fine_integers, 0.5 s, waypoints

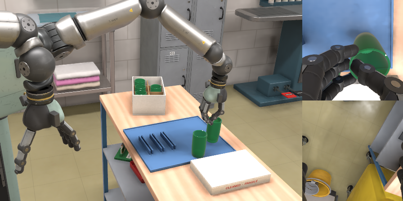R 410 -35 1052, 0 0 -100, 0 100 0, 126, tips 0 -75 145, 23 74 147, 0 74 147, -23 74 147. L 430 696 865, -6 -8 -99, 64 77 -10, 0, tips 0 5 143, 23 -1 144, 0 -9 147, -23 0 143. Base. Camera 1080 -439 1569, -58 69 -44, 75 66 3
40968,-3534,105220,-1,-31387,36,12610,0,-7530,14509,2303,7363,14674,0,7363,14674,-2303,7363,14674,42982,69584,86511,-10543,-29196,1512,0,0,543,14311,2303,-126,14403,0,-894,14664,-2303,1,14335,0,0,0

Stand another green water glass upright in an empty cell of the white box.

40921,-3555,105235,-3,-31402,14,12610,0,-7528,14510,2303,7360,14675,0,7360,14675,-2303,7360,14675,37338,71659,94970,-10547,-29208,1479,0,0,-1557,13102,2303,610,13996,0,1011,13816,-2303,568,14102,8,11,-1
